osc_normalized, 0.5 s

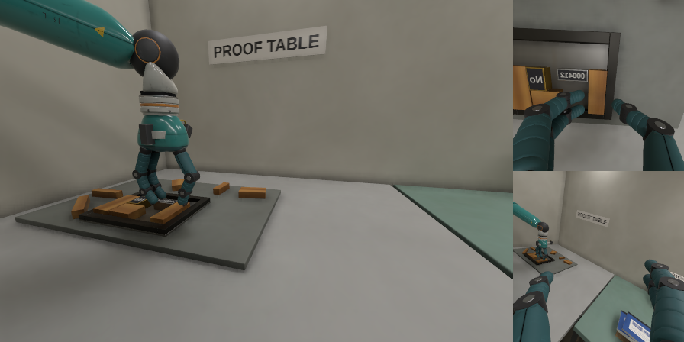R 355 -231 1268, 52 85 -7, 82 -47 33, 126, tips 0 -75 146, 12 74 147, -12 74 147. L 295 430 965, 1 3 -100, 50 -87 -3, 39, tips 0 28 146, 12 -28 147, -12 -28 147. Base. Head 46 13. Camera 173 67 1095, 68 70 -23, 72 -70 0

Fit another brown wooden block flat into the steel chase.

[0.000, 0.000, 0.000, 0.000, 0.000, 0.000, -1.00, 0.000, 0.000, 0.000, 0.000, 0.000, 0.000, 0.000, 0.000, 0.000, 0.569, -0.057, 0.126, 0.081, -0.289, 0.136, -0.31, 0.000, 0.096, 0.001, 0.000, -0.089, 0.001, 0.000, -0.089, 0.001, 0.000, 0.000, 0.000, 0.000, 0.000]
